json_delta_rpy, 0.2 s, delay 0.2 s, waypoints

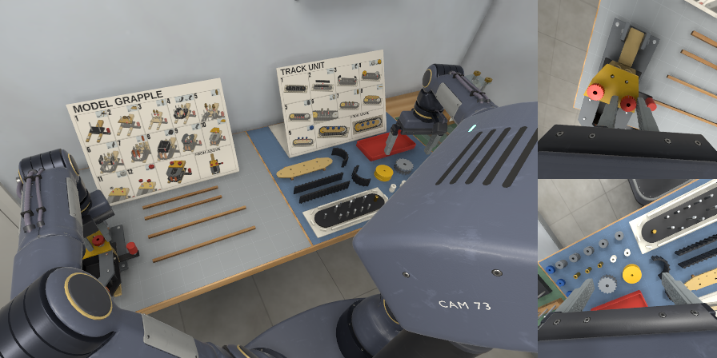R 410 -453 162, 0 0 -100, 34 94 0, 110. L 447 392 126, 0 0 -100, 30 -96 0, 29. Base. Camera -43 204 749, 61 -29 -73, -39 -92 4

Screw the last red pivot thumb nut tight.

{"right": {"position": {"x": 0.5, "y": -0.7, "z": -0.4}, "rotation": {"roll": 0.0, "pitch": -0.2, "yaw": 0.5}}, "left": {"position": {"x": 1.2, "y": -0.9, "z": -0.6}, "rotation": {"roll": 0.0, "pitch": 0.0, "yaw": 3.3}}, "base": {"forward": -0.1, "left": -0.2, "turn_left": 0.0}}
